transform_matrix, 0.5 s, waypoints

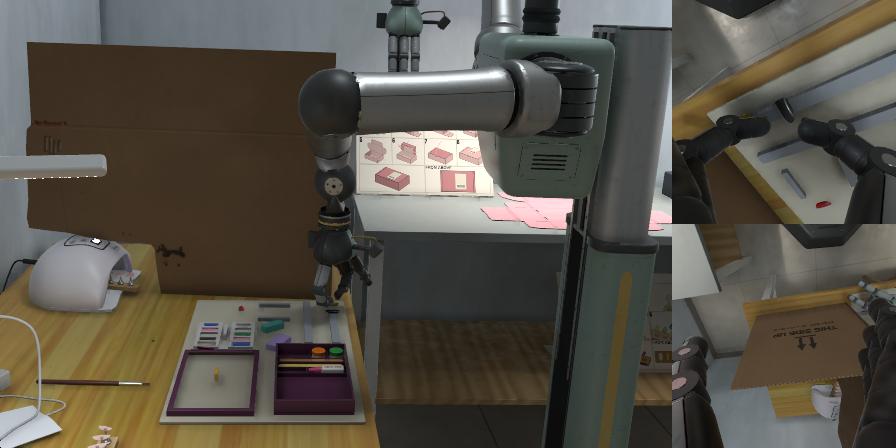R 279 -251 433, 0 0 -100, 0 100 0, 126, tips 0 -75 145, 23 74 147, 0 74 147, -23 74 147. L 403 53 35, -2 -3 -100, 46 89 -4, 20, tips 0 20 129, 23 -102 129, 0 -18 131, -23 -103 129. Base. Camera 385 1426 565, 1 -96 -27, -100 -2 3
right matrix: -1.000 0.000 -0.002 0.279 0.000 1.000 0.001 -0.251 0.002 0.001 -1.000 0.433; gripper: 0.126; thumb: 0.000 -0.075 0.145; index: 0.023 0.074 0.147; middle: 0.000 0.074 0.147; ring: -0.023 0.074 0.147
left matrix: -0.890 0.456 -0.019 0.403 0.457 0.889 -0.030 0.053 0.003 -0.035 -0.999 0.035; gripper: 0.020; thumb: 0.000 0.020 0.129; index: 0.023 -0.102 0.129; middle: 0.000 -0.018 0.131; ring: -0.023 -0.103 0.129
base: 0.000 0.000 0.000

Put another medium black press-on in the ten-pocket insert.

left matrix: -0.885 0.465 -0.012 0.403 0.465 0.885 -0.028 0.052 -0.002 -0.030 -1.000 0.011; thumb: 0.000 0.019 0.128; index: 0.023 -0.102 0.130
